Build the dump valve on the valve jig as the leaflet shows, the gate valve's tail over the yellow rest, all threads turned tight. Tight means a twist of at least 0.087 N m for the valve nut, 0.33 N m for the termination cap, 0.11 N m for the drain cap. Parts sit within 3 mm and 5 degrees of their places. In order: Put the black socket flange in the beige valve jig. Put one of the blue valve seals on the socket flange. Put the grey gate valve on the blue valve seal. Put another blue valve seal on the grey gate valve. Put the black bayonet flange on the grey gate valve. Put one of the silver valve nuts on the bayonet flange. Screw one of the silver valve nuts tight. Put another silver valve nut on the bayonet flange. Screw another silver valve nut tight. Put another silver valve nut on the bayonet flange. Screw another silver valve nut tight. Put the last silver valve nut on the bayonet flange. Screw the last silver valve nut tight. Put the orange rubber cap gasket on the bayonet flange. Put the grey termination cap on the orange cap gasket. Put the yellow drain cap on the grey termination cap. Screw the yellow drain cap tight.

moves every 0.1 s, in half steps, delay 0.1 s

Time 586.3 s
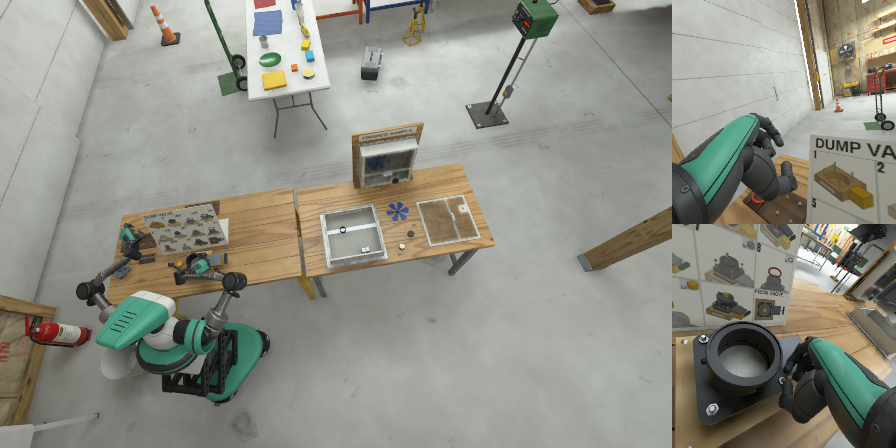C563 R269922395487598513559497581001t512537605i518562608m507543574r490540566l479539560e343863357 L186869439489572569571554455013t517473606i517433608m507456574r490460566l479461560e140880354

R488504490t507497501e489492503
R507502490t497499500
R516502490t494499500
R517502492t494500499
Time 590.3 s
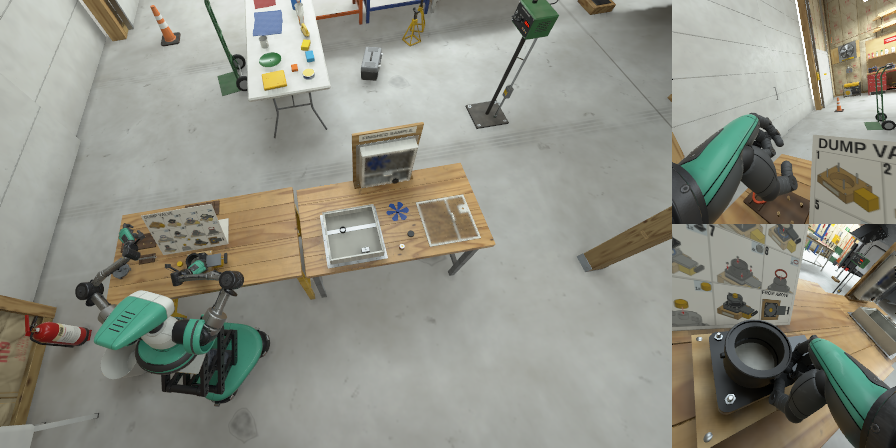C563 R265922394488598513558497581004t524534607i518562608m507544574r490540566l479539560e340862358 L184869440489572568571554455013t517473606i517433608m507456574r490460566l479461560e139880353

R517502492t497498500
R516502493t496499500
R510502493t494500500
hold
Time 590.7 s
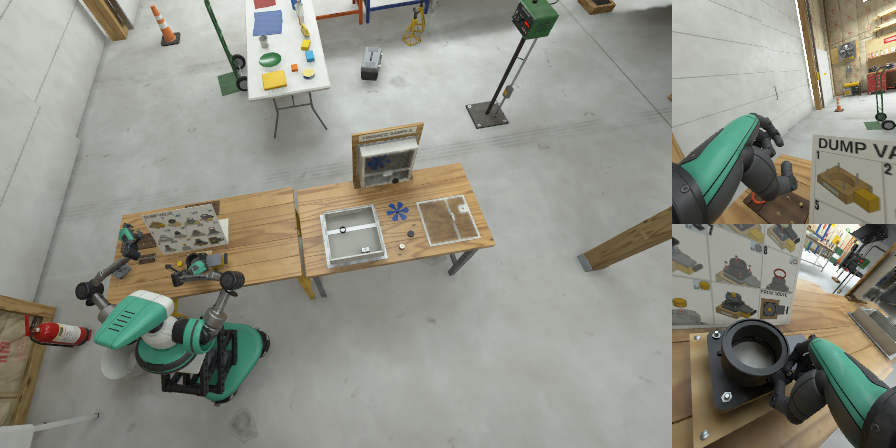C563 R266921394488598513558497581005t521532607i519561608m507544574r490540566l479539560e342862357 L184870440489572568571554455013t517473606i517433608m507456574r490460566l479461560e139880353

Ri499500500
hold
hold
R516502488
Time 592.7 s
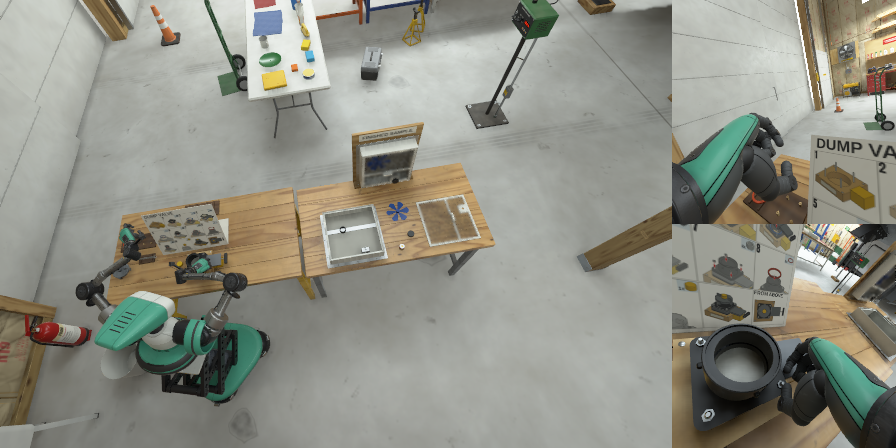C563 R270922397488598512559497581004t511533605i518562608m507543574r490540566l479539560e344863356 L186869439489572569571554455013t517473606i517433608m507456574r490460566l479461560e140880354

R472502494t511499502
R471500487t513497503
R469500485t514495504
R476500487t515493504
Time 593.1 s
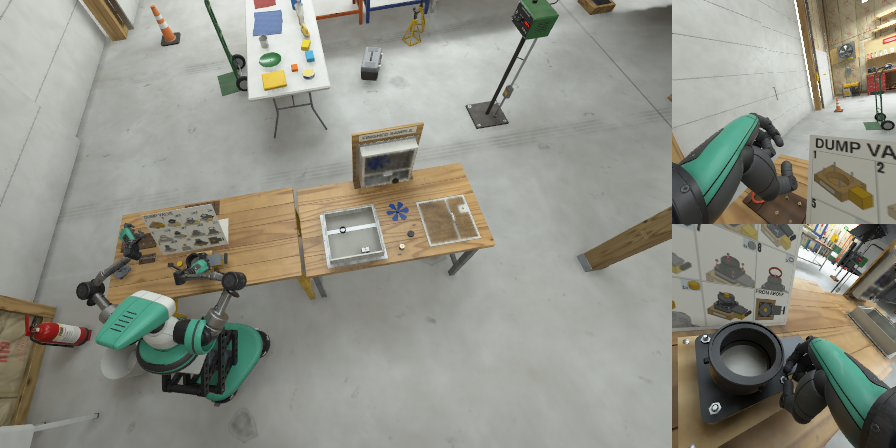C563 R266921395487598513558497581004t519534606i518562608m507544574r490540566l479539560e341862358 L186869439489572569571554455013t517473606i517433608m507456574r490460566l479461560e140880354

R499502490t501498501
R513502490t496499500
R519502491t494500500
R517502489
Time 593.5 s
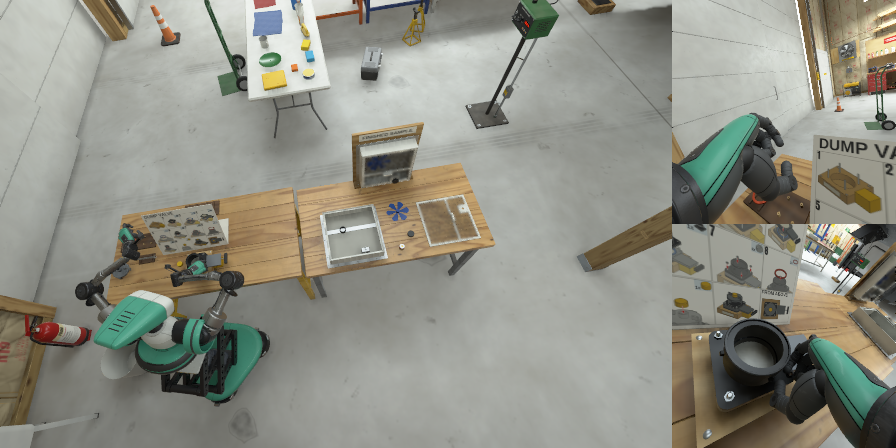C563 R266921394487598513558497581005t520533607i518561608m507543574r490540566l479539560e341862358 L184869440489572569571554455013t517473606i517433608m507456574r490460566l479461560e139880353

R519502485t498500500
R524502482t499500500
R530502482
R536504488
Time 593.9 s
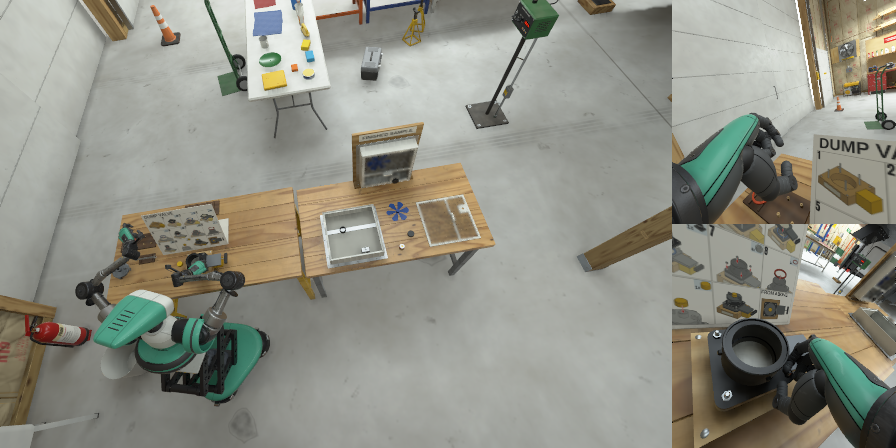C563 R266921393487598513557497582005t518533607i519561608m507543574r490540566l479539560e343862357 L183870440490572568571553455013t517473606i517433608m507456574r490460566l479461560e139880354

R540504495
R544502503
R545502507
R539502507i497507501e517496486
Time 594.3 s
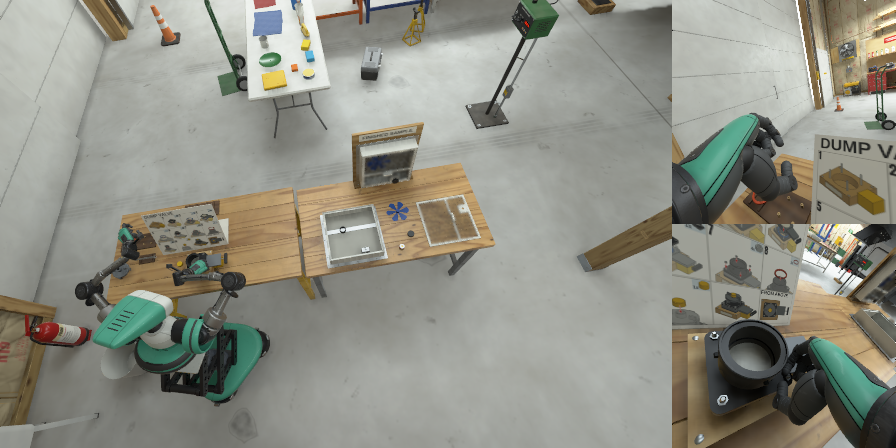C563 R267922395487598512557497582001t518533606i520555607m507543574r490540566l479539560e344863356 L183870440490572568572553455013t517473606i517433608m507456574r490460566l479461560e139880353

R532500505i497510502e512496492
R507502510i499502500e499500501
R487504512i500499500
R483500511
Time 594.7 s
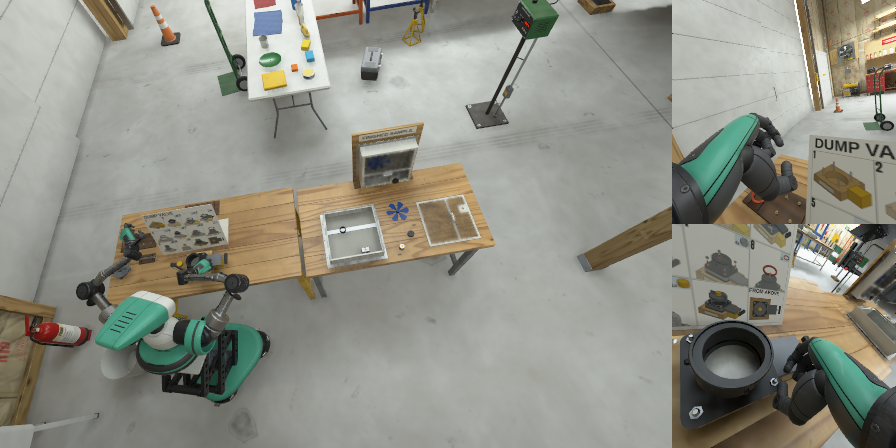C563 R272922396487598512559497581005t516533606i518563608m507543574r490540566l479539560e346862355 L186869440489572569571554454013t517473606i517433608m507456574r490460566l479461560e140880354

R486500508
R486502508t505499501
R481502509
R476502501t507499502
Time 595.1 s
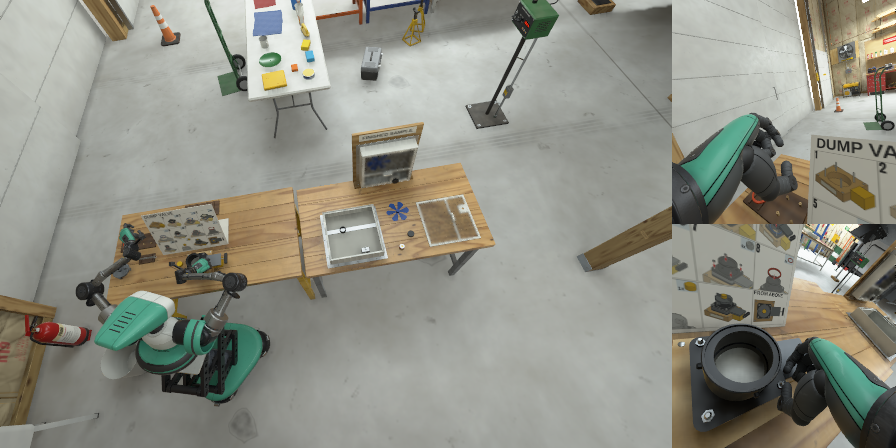C563 R270922397488598512559497581004t511534605i518561608m507543574r490540566l479539560e344863356 L186869439489572569571554455013t517473606i517433608m507456574r490460566l479461560e140880354

R470500492t508499502
R468500486t509498503
R466500485t510496504
R475502488t508497502
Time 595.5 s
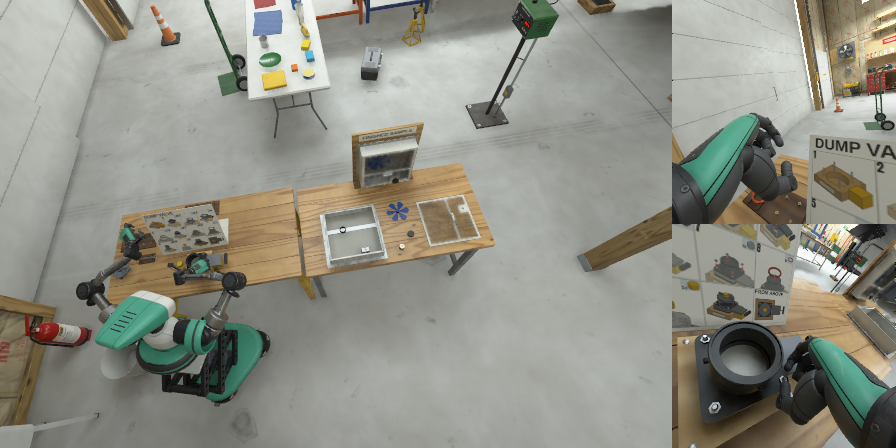C563 R268921395487598513560497580007t517533606i517567610m507544575r490540566l479539560e342862357 L186869439489572569571554455013t517473606i517433608m507456574r490460566l479461560e140880354

R497504491t500499500
R513502490
R519502491t497500500
R519502488
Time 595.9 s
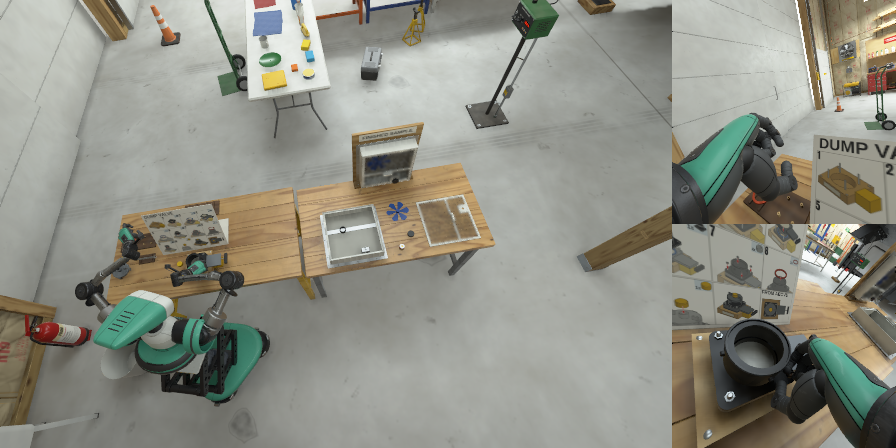C563 R266921394487598513558497581005t519532607i518561608m507543574r490540566l479539560e341862358 L184869440489572568571554455013t517473606i517433608m507456574r490460566l479461560e139880353

R519504485
R524502482
R530502482
R536504488
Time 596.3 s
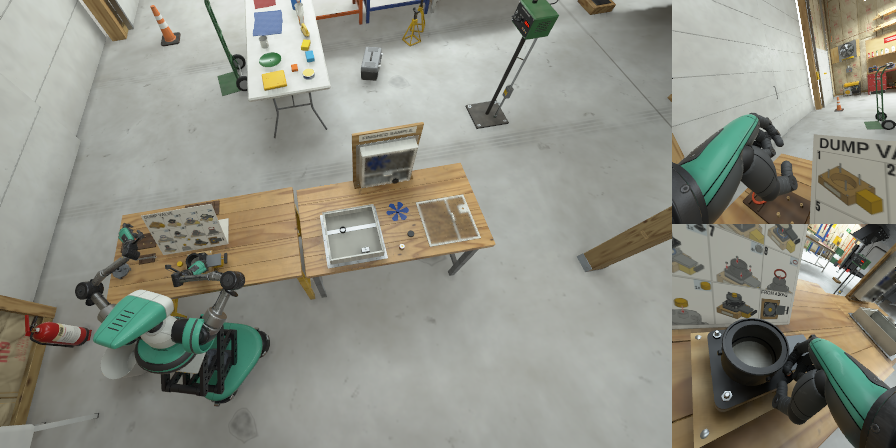C563 R266921393487598513557497582004t518533607i519561608m507543574r490540566l479539560e343862357 L183870440490572568571553455013t517473606i517433608m507456574r490460566l479461560e139880353

R537504495500500497500e522496485
R527500499504488496500
R517496503509474495500i497505501
R514494503507468496500i497506501
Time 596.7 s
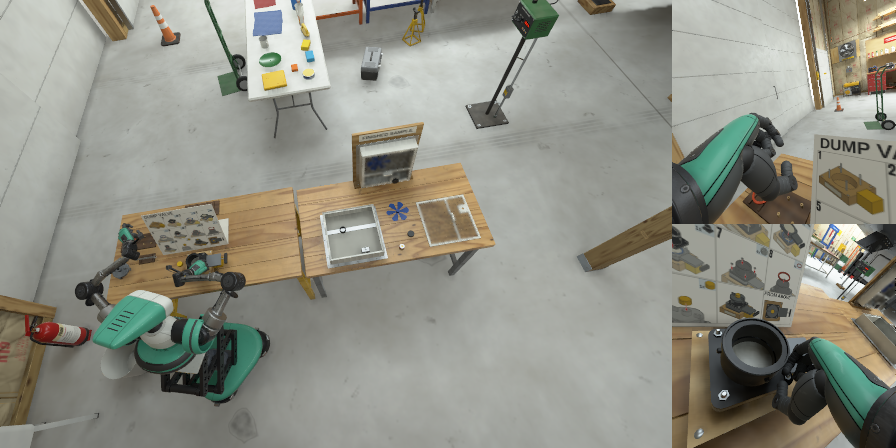C563 R267922394488598513551495586003t518533606i519557607m507543574r490540566l479539560e344862356 L183870440490572568571553455013t517473606i517433608m507456574r490460566l479461560e139880353

R517494503504468499500i497507501
R517496503503470500500i497507501
R517494503503474503500i498505500
R506498500501482501500i500499500
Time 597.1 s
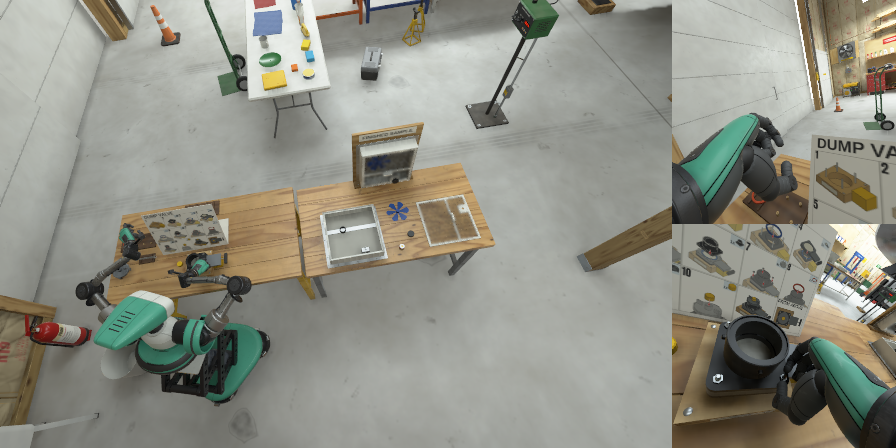C563 R269921395486598513530492595006t518533607i517564608m507543574r490540566l479539560e351863351 L185869440490572569571554454013t517473606i517433608m507456574r490460566l479461560e140880354

hold
Ri501497500
hold
Rt500499500i500500499
